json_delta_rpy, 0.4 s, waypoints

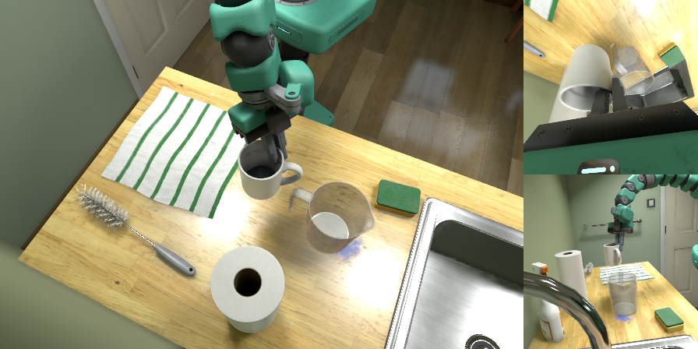R 532 411 1142, 6 38 -92, -99 16 1, 7. Camera 783 619 1699, -32 -32 -89, -71 71 1

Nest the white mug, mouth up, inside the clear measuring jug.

{"arm": {"position": {"x": -63.2, "y": 143.3, "z": 15.8}, "rotation": {"roll": 0.1, "pitch": -0.5, "yaw": -18.0}, "grip": 0.00}}
